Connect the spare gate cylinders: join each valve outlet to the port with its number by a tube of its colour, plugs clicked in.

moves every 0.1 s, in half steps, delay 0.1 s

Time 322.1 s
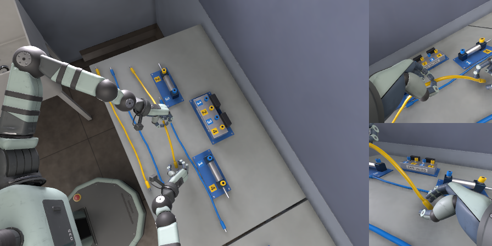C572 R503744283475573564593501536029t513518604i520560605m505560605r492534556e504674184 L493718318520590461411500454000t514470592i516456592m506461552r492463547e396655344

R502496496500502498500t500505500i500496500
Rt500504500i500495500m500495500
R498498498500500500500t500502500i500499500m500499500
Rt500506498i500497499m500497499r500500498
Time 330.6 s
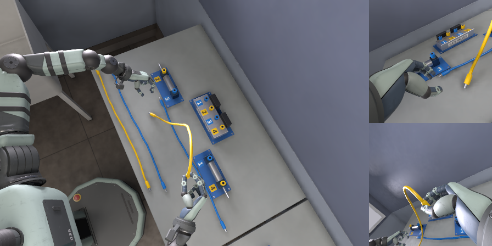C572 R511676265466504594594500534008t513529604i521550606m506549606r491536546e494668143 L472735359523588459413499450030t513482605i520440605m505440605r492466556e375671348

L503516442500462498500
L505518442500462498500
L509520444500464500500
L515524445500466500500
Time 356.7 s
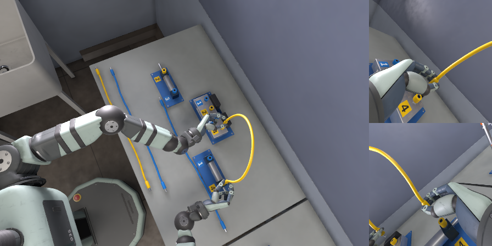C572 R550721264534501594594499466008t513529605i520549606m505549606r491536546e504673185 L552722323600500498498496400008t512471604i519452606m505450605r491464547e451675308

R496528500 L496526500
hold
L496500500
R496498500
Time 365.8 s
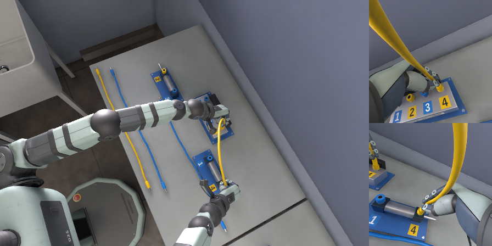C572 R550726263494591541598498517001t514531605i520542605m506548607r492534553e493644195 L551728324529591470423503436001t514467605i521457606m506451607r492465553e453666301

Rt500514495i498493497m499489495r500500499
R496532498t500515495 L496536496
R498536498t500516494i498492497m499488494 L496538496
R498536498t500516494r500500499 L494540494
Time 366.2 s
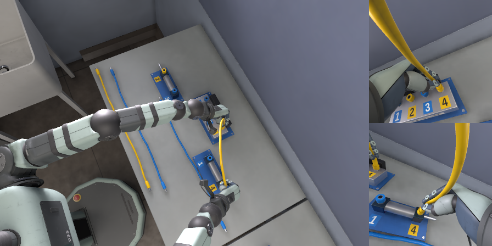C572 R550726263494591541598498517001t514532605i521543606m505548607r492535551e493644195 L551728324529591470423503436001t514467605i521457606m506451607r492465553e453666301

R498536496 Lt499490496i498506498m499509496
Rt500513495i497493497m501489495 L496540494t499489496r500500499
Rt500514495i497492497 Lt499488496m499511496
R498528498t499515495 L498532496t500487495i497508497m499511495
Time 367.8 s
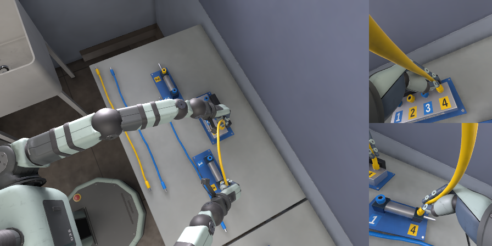C572 R551725263493592540598500517001t514532604i521543606m506547607r492534551e492642195 L552727324526591469423500436001t513469605i520457606m506453606r492465552e453664301

R498498496t499493500i501514501m500508498r500499503 L494498502t500506500i501487501m500492499r500501503
R501494488t499489500i500515500m500510498r500499503 L490494507t500509499i501485500m500489499
R503488476i500515499m500510499 L479490515t500510499i500484499m500490500r500500502
R498482464i499507499m500506500 L469482520t500506500i499493499m500495500
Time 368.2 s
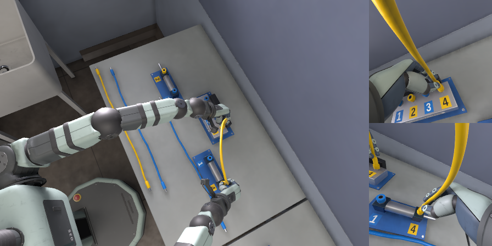C572 R551725262493592539598500517013t513527604i521552606m505553605r492534554e492642194 L551727325526591469423500436013t513473605i520449607m506447605r492466554e452663301

R488482459i499502499m500502500 L461482516
R474490466i500499500 L458488500
R459496474 L453496483i500501500e487454487
R444498473 L442500472
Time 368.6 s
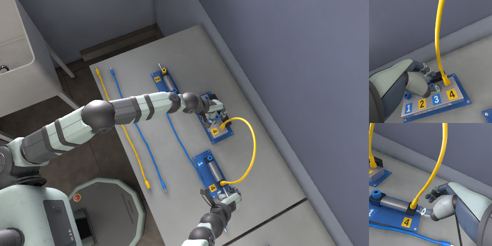C572 R548722255493591540598500517025t512521604i520559605m505558605r492533555e491638187 L544724327527591469423500436025t513479605i519442606m506442605r492466555e449653303

R430498468 L430500466
R424498463 L422498461
R422498463 L420500461
R422500463 L422502461
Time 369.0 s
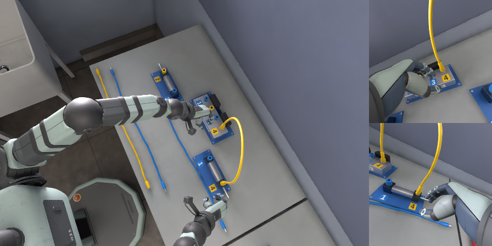C572 R535722248493591540598500517025t512521605i520558605m505558605r492533555e487631181 L530724321527591469423501436025t513479605i520442606m506442605r492466555e443639298

R438500470 L438502470
R469500484 L467500484
R492500498
hold
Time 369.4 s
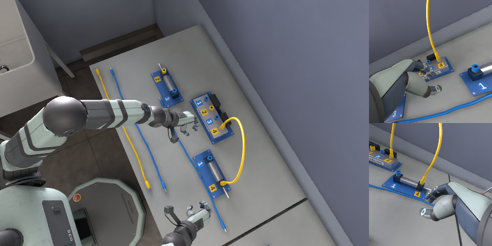C572 R522722242493591540598500517025t512521605i520558605m505558605r492533555e483627176 L518724315527591469424501436025t513479605i520442606m506442605r492466555e438631295

hold
hold
hold
hold
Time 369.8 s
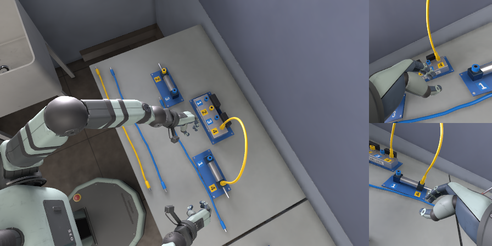C572 R522722243492591540598501518025t512521605i520558605m505558605r492533555e483627176 L518724315526591469423500436025t513479605i520442606m506442605r492466555e438632295

hold
hold
hold
Lt500502501i500496501m499503499
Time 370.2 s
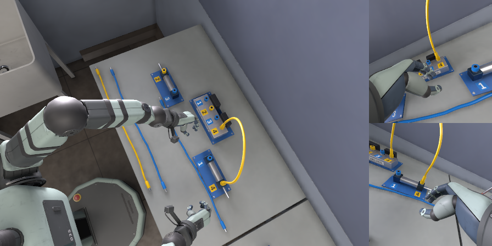C572 R522722243492591540598501518025t512521605i520558605m505558605r492533555e483627176 L518724315526591469423500436025t513479605i520442606m506442605r492466555e438632295

Lt499511502i498486502m499513490
Lt500522500i497476500m499520475
Lt500527498i494474497m500518466
Lt501522497i495482496m501508472
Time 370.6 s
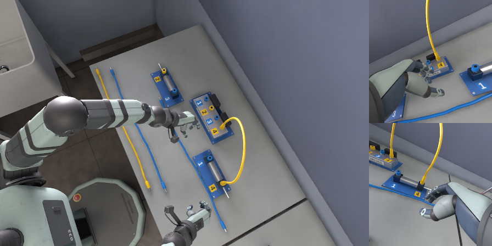C572 R522722243492591540598500518025t512521605i520558605m505558605r492533555e483627176 L518724315526591469423500436039t512493606i518425607m504459588r492466555e438632295

Lm501502482
hold
Li499499500m500500495
Lm500500498
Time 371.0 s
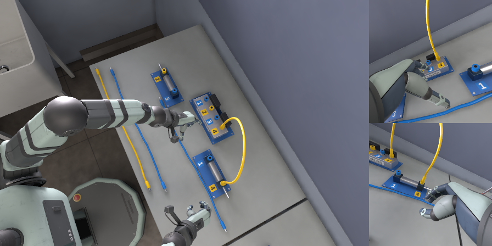C572 R522722243492591540598500518025t512521605i520558605m505558605r492533555e483627176 L518724315526591469423500436060t513510603i513411604m505464564r492466555e438632295

hold
Rt500499500i500502500m500501500 L496500500t500499501i500506502
R490498503506496500500t500498500i500503500m500502500 L480500499500504500500t500495501i500510499
R479498511512492503500 L460498496498508498500t500492501i500511495
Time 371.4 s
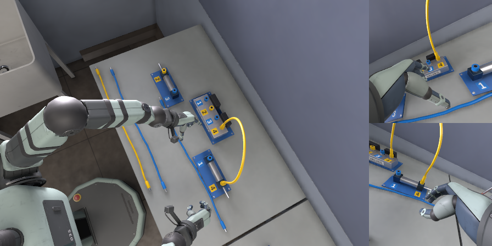C572 R522722243492591540598500518026t512520605i520558605m505559605r492533555e483627176 L517724315526591469423500436059t513510603i513414605m505463563r492466555e438632295

R467500518514490505500i500501500e517520477 L434498492498510498500t500490498i500510490
R456504525514488505500e519522485 L412502491500510500500t500490494i500509488
R452514529514486505500e522526495 L404510490500512500500i500506493
R454524529516486505500 L404518490498512498500i500504495
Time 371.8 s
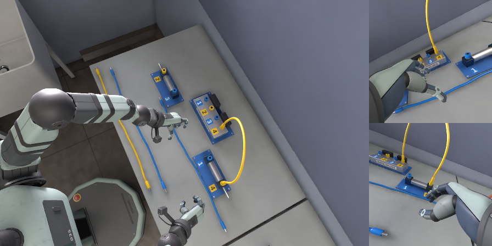C572 R515723248486586548596501526029t512519604i520560605m505560605r492533555e485630172 L502725313525591467419501442038t513497603i513429594m505463563r492466555e432627298

R456532529516488505500 L408524491498510498500t500499491i500503498
R456536529514490505500 L408528491498510500500t498499489
R454538527514488505500 L408530491498510500500t499498493
R454540525516486505500 L410532491498512500500t500497495
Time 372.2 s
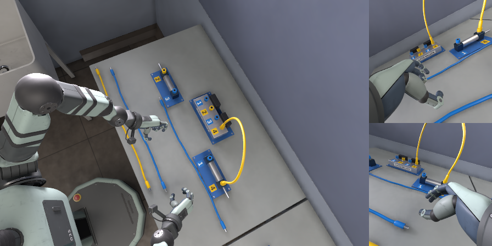C572 R505730255478580555594501535029t512519604i520560605m505560605r492533555e492638173 L482730311523590464414501448033t513494595i513433591m505463563r492466555e425625306

R467540518516488505500 L432530492498512500500t500496497
R483536509514490505500 L462526496500510500500t500497500i500502500
R494522502508492502500 L482518497500506500500t500495500i501505499m500500498r500500498
R498508498504496502500 L494506498t500498499i500499500m500500499r501500500
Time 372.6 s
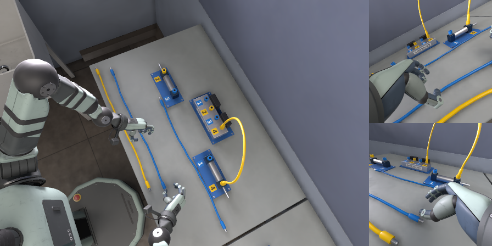C572 R499738259470573561590500544029t512519604i520560605m505560605r492533555e498651173 L470736310520590461411501455029t513490592i513434591m505463563r492466555e420628317

Li500498500m500500501r500500501
Lm500500501r500500501
hold
hold
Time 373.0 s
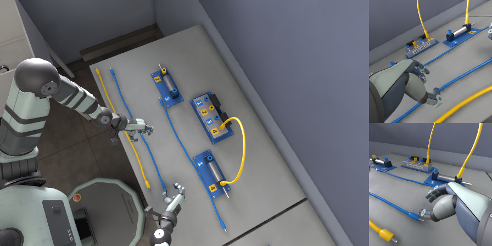C572 R499738259469573561589501545029t512519604i520560605m505560605r492533555e499653172 L470737310520590461411501455027t513488590i513433591m505463563r492466556e419629318

hold
hold
R500498498
L498500498
hold
R500500500
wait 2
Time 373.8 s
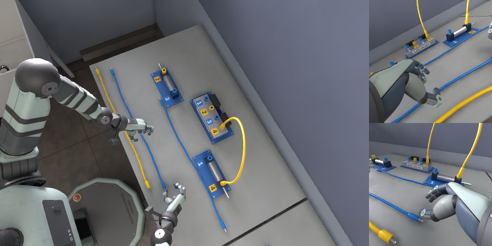C572 R499738259469573561589501545029t512519604i520560605m505560605r492533555e499653172 L470737310520590461411501455027t513488590i513433591m505463562r492466556e420630318

R498498498 L512526475500502500500t501498500i500503500
L525552451500504500500t501496500i500505500e567546490
L532564442500504500500t501496500e577556485
L529560446t500496500i500505500
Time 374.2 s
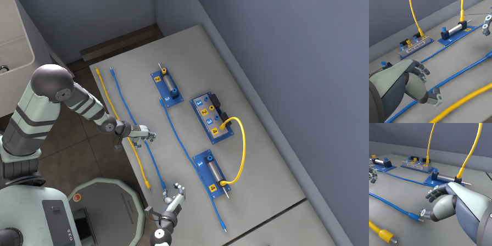C572 R499738259469573561589501545029t512519604i520560605m505560605r492533555e499653172 L474744304519590461410500457024t513486590i513436591m505463562r492466556e426634317

L516546465500502500500i500504500
L503528488
L498512500t500498500
hold
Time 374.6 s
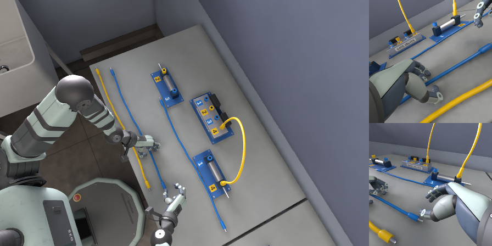C572 R499738259469573561589501545029t512519604i520560605m505560605r492533555e499653172 L477752297519590460409500458018t514483590i514441591m505463562r492466556e436644316

L498506500t499498500i500504499
Lt500488497i502513495m500500498r500500498
Lt501479493i504520490m500500497
Lt502473489i505523486r500500497
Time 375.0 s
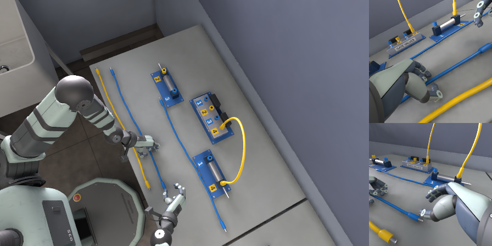C572 R499738259469573561589501545029t512519604i520560605m505560605r492533555e499653172 L477753297518590460409500458009t515477588i515448588m505463561r492466555e436644316

Lt503479490i504517491m500500497
Lt502480490m500500497r500500498
Lt503480489i504517490r500500498
Lt503479486i504519487m500500497r500500498
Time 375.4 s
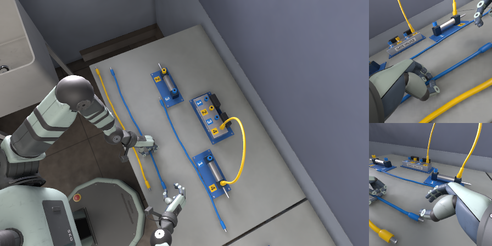C572 R499738259469573561589501545029t512519604i520560605m505560605r492533555e499653172 L477753297519590460409500458000t515470588i516454588m505463558r492466552e436644316

Lt504478485i505520486r500500498
Lt504477483i505521484m500500498r500500498
L498504500t504476482i505522483m500500498r500500498
L498496500r500499498
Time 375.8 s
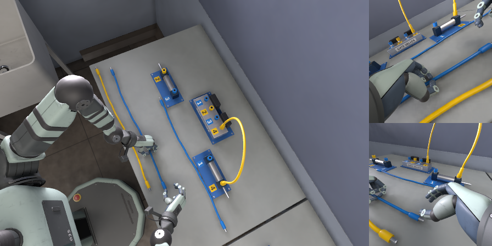C572 R499738259469573561589501545029t512519604i520560605m505560605r492533555e499653172 L477752297519590460409501458000t515469589i516454589m505463555r492466549e436644316

R500500498 L498482500t504475481i505523482m500499498
R500498494500502498500 L498456498t505474479i506524480
R499496490 L496430498t504475481i505522482r500499499
R499496488 L496414498t503478484i504519485m500499498r500499498
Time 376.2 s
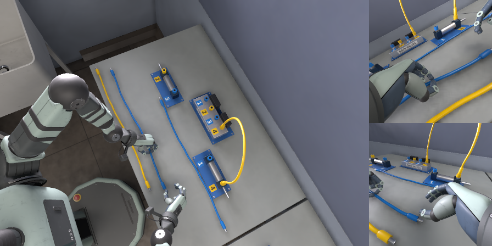C572 R500738258470573561590500544029t512519604i520560605m505560605r492533555e499653171 L477746297518590460409500458000t514470592i516456592m505462553r492465548e434639314

R501498488 L498408500t503481487i504516488
R503500488500502500500 L498406500t502483489i503514490r500499499
R503500488 L498406500
R501500488 L498406500m500500501
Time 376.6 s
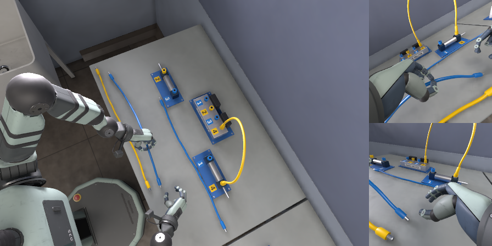C572 R500738256470573562590500543029t512519604i520560605m505560605r492533555e499653169 L477726297519590460409500458000t514470592i516456592m505462551r492464546e422622304

R501498488 L498414500
R501498490500502500500 L498462500
R500498492 L498514500r500500501
R500502494 L500548502
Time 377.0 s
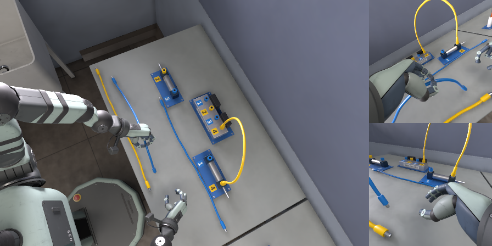C572 R500738253471572562591500542029t512519604i520560605m505560605r492533555e498653167 L476714297519590461409500458000t514470592i516456592m505462552r492464546e410613295

R500500496 L502554500
L498534500
R496498498500500498500
hold
